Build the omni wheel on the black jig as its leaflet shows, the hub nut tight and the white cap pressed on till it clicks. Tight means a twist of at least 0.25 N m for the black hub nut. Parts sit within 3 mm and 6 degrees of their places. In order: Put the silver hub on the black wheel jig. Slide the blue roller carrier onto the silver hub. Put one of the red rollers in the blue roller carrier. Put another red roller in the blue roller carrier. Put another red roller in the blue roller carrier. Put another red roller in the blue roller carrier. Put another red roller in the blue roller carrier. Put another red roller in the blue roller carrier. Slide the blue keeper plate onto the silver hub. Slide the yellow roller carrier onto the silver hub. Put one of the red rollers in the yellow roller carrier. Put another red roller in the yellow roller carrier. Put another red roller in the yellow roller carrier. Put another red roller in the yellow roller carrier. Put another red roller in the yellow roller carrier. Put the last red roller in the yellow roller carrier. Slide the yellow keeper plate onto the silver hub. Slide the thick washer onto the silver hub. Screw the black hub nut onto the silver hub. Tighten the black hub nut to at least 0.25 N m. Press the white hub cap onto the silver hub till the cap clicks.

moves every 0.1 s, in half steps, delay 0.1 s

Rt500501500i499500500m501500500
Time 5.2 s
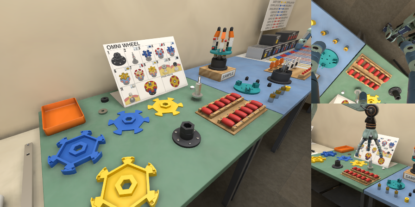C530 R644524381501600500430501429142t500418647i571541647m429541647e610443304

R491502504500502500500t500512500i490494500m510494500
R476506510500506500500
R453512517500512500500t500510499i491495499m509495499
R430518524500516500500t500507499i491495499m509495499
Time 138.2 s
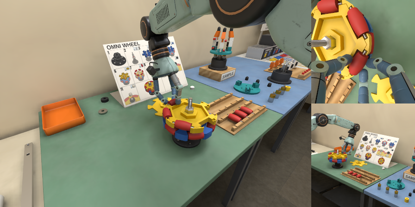C530 R514565366524591465449542575025t500468647i513508647m488508647e536490311

Rt500497500i501500500m498501500
Rt500496500
Rt500496500
Ri501500500
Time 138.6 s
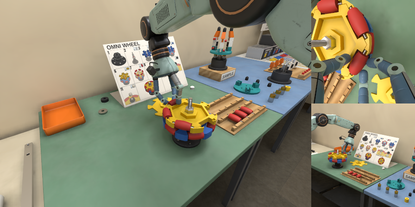C530 R514565366524591465449542575029t500465647i514508647m486509647e536490311

Rt500498500i501501500
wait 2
R496492506i500500499m499500499
R492480512t500500499
R492458512
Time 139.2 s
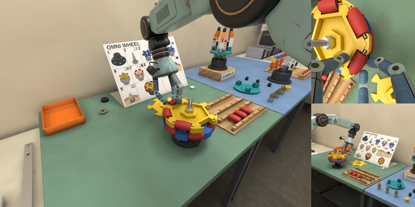C530 R513564366524591465449542575032t500462647i515509647m486509647e536491311

R503444507503506497500
R542452502516528491500
R581472497529550486500
R608484495537566485500
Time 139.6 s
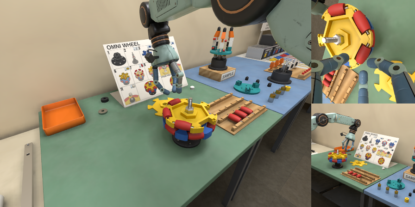C530 R516554368523592468457539581032t500462646i515508646m485509646e538487310

R615494496542574485500
R620496497543578489500
R618498497540576492500
R618498497540578497500
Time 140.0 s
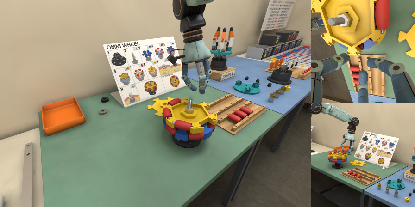C530 R540553368519597485510514599032t500462646i515508646m485509646e550464298

R615502496539576499500
R611518496536574503500
R602540497533568506500
R571562499521546504500
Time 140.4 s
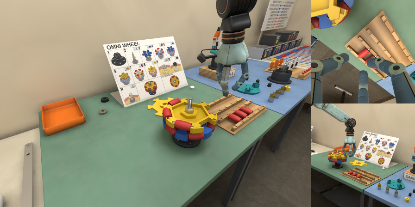C530 R566554368515599503563488576032t500462646i515508646m485509646e561454289

R539576499512526502500
R515568500504512500500
R504546500
R500522500502500499500
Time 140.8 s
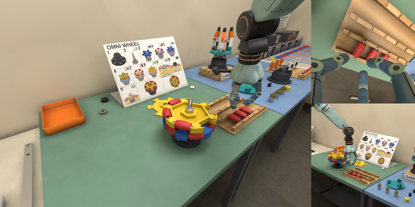C530 R576568368514599510580483557032t500462646i515508646m485509646e564455292

hold
hold
hold
R501518502
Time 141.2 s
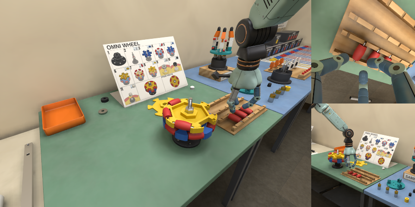C530 R576571368514598510580482557032t500462646i515508646m485509646e564456293

R504536505
R507546506498498501500
R509550505
R508542503
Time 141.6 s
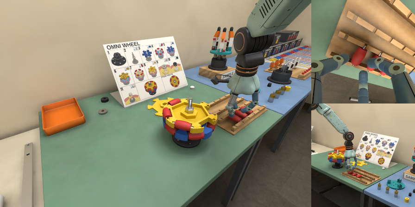C530 R577578369514598510580483558032t500462646i515508646m485509646e564459297

R503530503
R501514502
R500504500
hold
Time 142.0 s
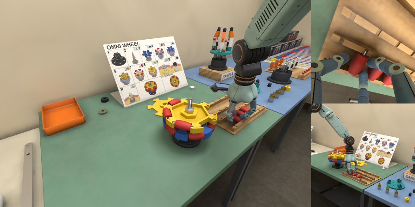C530 R578585370514599510580483558032t500462646i515508646m485509646e565463301

hold
Rt500502501i498499500m502499500
hold
hold
Rt500502501i498499500m502499500
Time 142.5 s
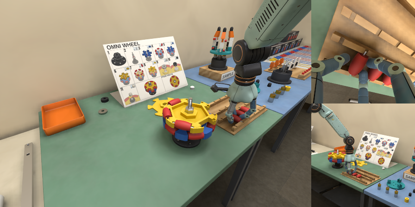C530 R578585370514599510580483558029t500464647i513508646m486508646e565463301

Rt500502501m502499500
Rt500503500m502499500
Rt500504500i498499500m502499500
Rt500504500m502499500
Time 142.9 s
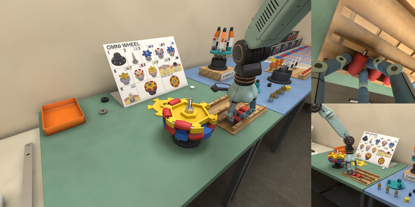C530 R578585370514599510580483558025t500467648i512507647m488507646e565463301

Rt500504500m502498500
Rt500504500i499498500
Rt500505499m501498500
Rt500505499m501497500
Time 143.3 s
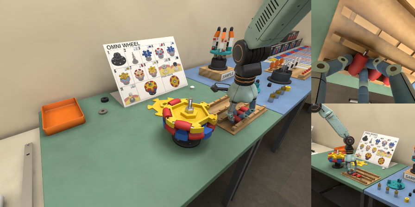C530 R578585369514599510580483558022t500469648i512507647m489507647e565463301

R500498500t500507498i498497499m501496499
R500484500
R498468501t500507498i498496499
R489450500496496502500
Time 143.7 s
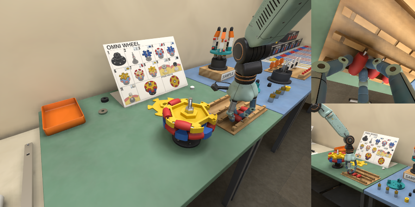C530 R578582369514599510580483558022t500470648i511507647m489507647e565462300

R474438500490492506500
R442438502479482513500
R414442500469470519500
R399446500463466526500
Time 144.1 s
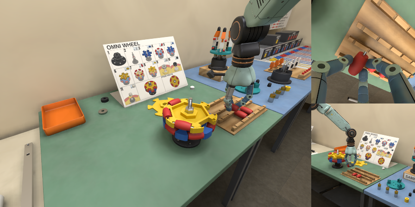C530 R569570369507600501574494567021t500470648i511507648m489507647e564459296

R394446500465466530500
R397446501467466531500
R399450500468466532500
R418474499473472530500
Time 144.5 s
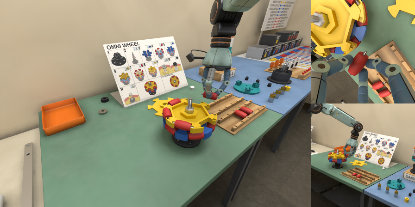C530 R546557368490596475553526581021t500470648i511507648m489507647e560465302

R437498500481480523500
R465518499488490513500
R488528498
R500520500499500503500
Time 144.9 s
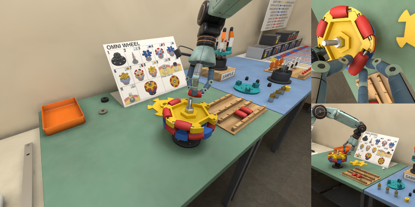C530 R535558368482591462538542582021t500470648i511507648m489507647e557474309

hold
hold
hold
R500504500
R500508500500498500500
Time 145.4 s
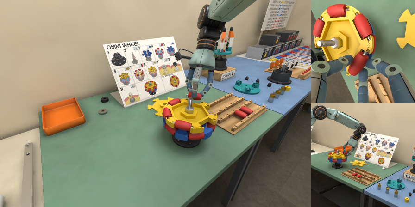C530 R535559368481591462538542582021t500470648i511507648m489507647e557475310

R499510498
R499512498
R500514500
R500514500
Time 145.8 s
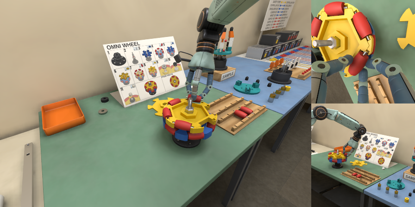C530 R535562367482591462537542583021t500470648i511507648m489507647e557476310

R500512500
R500510500
R500506500
hold
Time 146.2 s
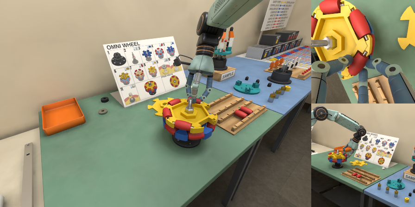C530 R535564367482591462537542583021t500470648i511507648m489507647e557477311

hold
Rt500497500i502501500m498501500
Rt500498499
Rt500498499
Rt500498499i502501500m498501500
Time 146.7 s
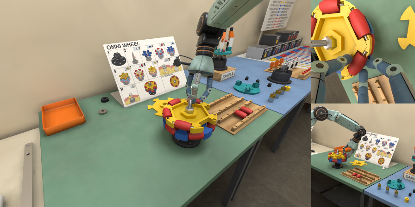C530 R535565367482591462537542583025t500468648i512508648m488508647e557477311

Rt500496500i501500500m499500500
Rt500495500i500499500m500499500
Rt500495500i500499500m500499500
Rt500495500
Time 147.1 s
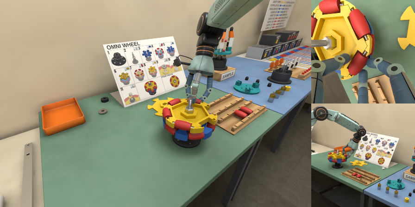C530 R535564367482591462537542583029t500464647i513508648m487508647e557477311

hold
hold
hold
R503490507
R508478514502500499500
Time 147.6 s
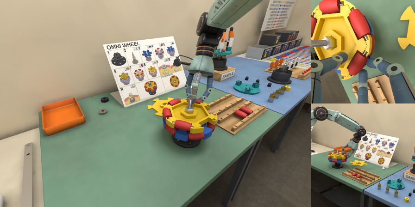C530 R535564368482591462537542583032t500460647i513508648m487508647e557477311

R517466515503502497500t500501500i500501500m500501500
R530458509506508493500t500502500i501501500m499501500
R565472506516518481500i502501500m498501500
R599494505525528471500
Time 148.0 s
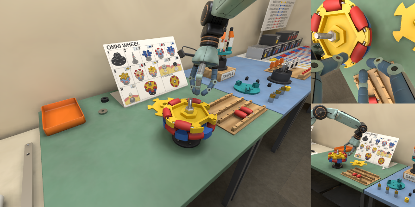C530 R540557371484593467542537583032t500461647i514508648m486508647e559475310

R614506505530534468500
R618510508533536469500m500500499
R620512508535536470500t500501499i500500499
R617516506536534472500
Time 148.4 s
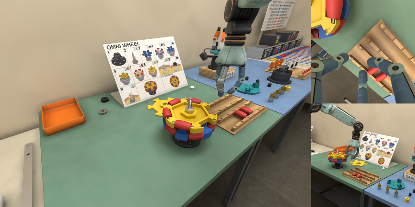C530 R566559373500600491568507573033t500462647i515509648m485508647e564463300

R594534503530528479500
R571556504524522484500
R538556504513512490500
R512542502
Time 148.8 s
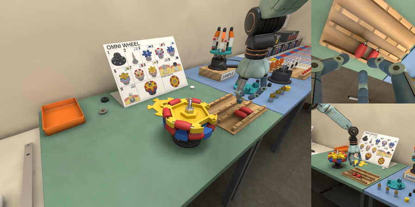C530 R584567374513599509580484558032t500463646i515508647m485508646e568458296

R502524499
R499508498502500499500
hold
hold
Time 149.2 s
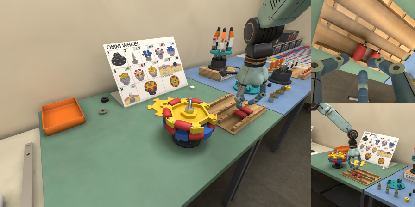C530 R585571374514598510580483558032t500463646i515508647m485508646e568460298

R503518503
R507536506
R507548508
R507550506
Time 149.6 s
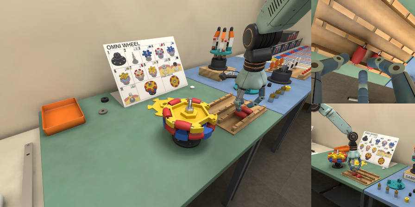C530 R586576375514598510580483558032t500463646i515508647m485508646e568461299

R506542504
R505530502
R503516501
hold
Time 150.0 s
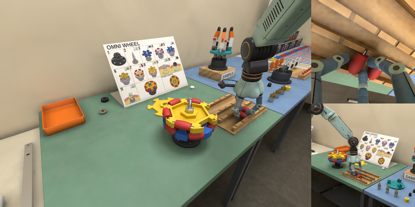C530 R587584376514599510580483558032t500463646i515508647m485508646e569466304

R500500500
hold
Rt500502501i498499500m502499500
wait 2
Rt500502501i498499500m502499500
Rt500502501i498499500
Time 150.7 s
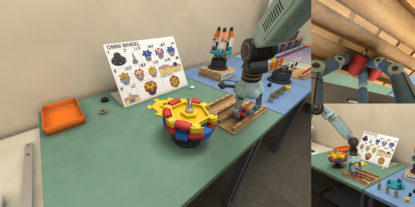C530 R587585376514598510580483558028t500465647i513507647m487507646e569466305

Rt500503501m502499500
Rt500504500i498499500
Rt500504500i498499500m502499500
Rt500505499
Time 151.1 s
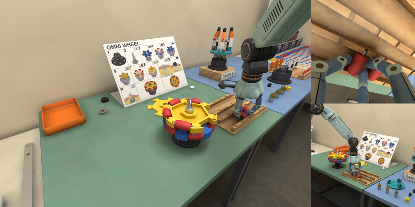C530 R587585376514598510580483558023t500468648i512507647m488507647e569466304

Rt500505499i498499499
Rt500506499i497498499m502498500
Rt500506498
Rt500507498i497496498m502497499
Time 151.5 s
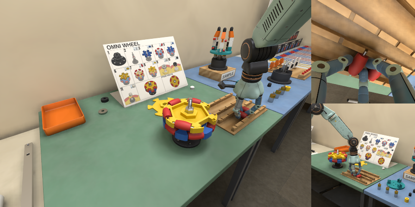C530 R587585376514598510580483558022t500470648i511507647m489507648e569466304

R500496500t500507498m502496498
R500482500i498495498
R497464499500502500500i498495498
R488448492498506505500
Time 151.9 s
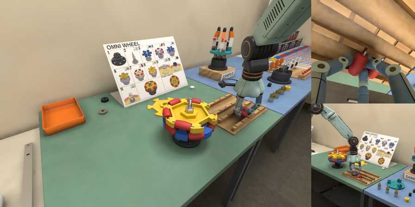C530 R587581376514598510580483557021t500470648i511507647m489507647e569464303

R473440481496510512500
R447438465495520526500
R423442449494530537500
R414448442491534541500
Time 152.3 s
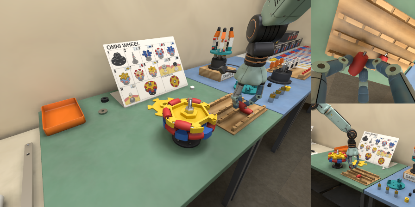C530 R578569370502600507588495548021t500470648i511507647m489507647e568458296

R411448439487534542500
R409448440484534541500
R412452443482534540500
R426470450482528535500
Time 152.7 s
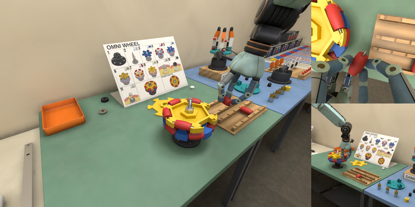C530 R558558357474597502594525524021t500470648i511507647m489507647e566450285

R441492461483522528500
R465516478490512517500
R488528492
R499522498
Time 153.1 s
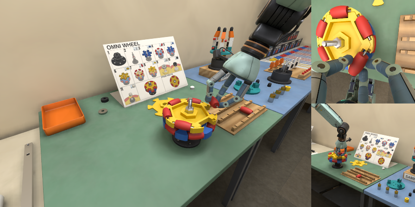C530 R547558350458591498591542509021t500470648i511507647m489507647e566448282

hold
hold
hold
R501502502498500501500
R501506502496500502500
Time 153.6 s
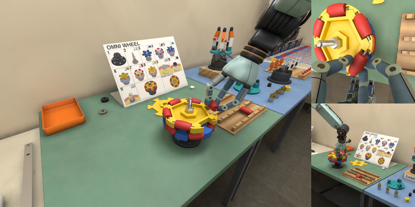C530 R547560350458591497590542508021t500470648i511507647m489507647e566450284

R500510500
R500512500
R500514500
R500514500
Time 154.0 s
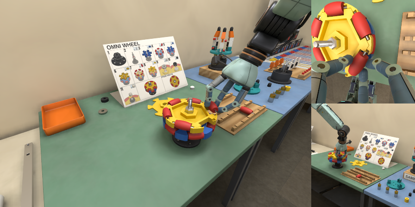C530 R547562350457590496590543508021t500470648i511507647m489507647e566451285

R500514500
R500510500
R500506500
hold
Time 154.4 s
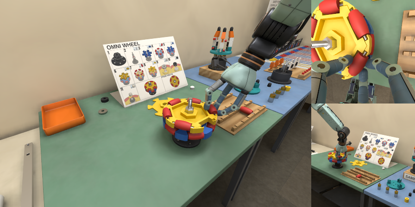C530 R547564350457590496590543508021t500470648i511507647m489507647e566451287

hold
hold
Rt500498499i502501500m498501500
hold
Rt500498499
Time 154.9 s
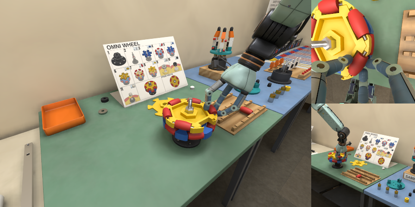C530 R547565350457590496590543508023t500469648i512507647m488507647e566452287

Rt500497500i502501500m498501500
Rt500496500i502501500m498501500
Rt500495500
Rt500496500
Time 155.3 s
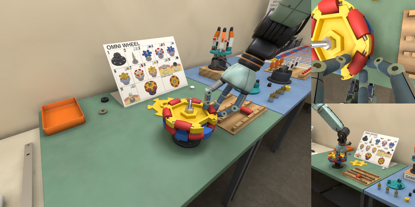C530 R547565350457590496590543508029t500465647i514508647m486509647e566452287

hold
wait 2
R509490501
R517478504
R525462509502496495500m499500499
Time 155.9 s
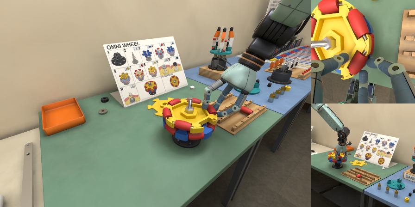C530 R548564350457590496590543508032t500462647i514509647m486509647e566451287

R534456521506490489500
R560474541513480478500
R585498560519472466500
R598510572519468462500
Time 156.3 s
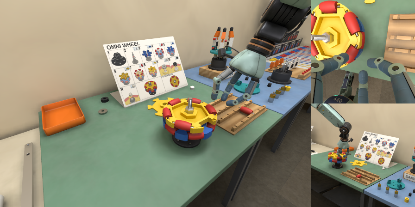C530 R557557355466594498593534517032t500462647i514509647m485509646e568450285

R600510572516466459500
R603510573514464455500
R598514570513464458500
R582536559509470464500
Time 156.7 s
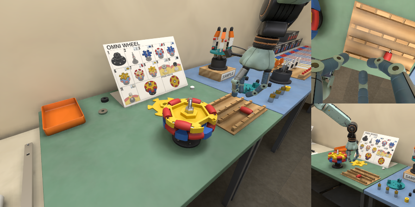C530 R579559371495600505590503543032t500462647i514509647m485509646e570455292

R561556544506478472500
R534558525504488483500
R513546510503496492500
R503524501
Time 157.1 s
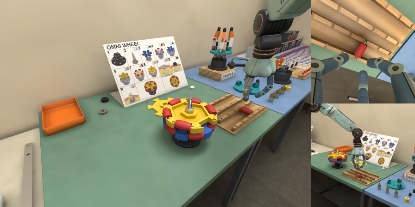C530 R594568381513599509581484557032t500462647i514509647m485509646e572462301

R500508500
hold
hold
R501518502
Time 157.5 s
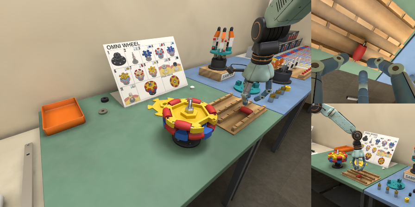C530 R594571381514598510580483557032t500462647i514509647m485509646e572463302

R503536503500498500500
R507550506
R509550505
R508542503
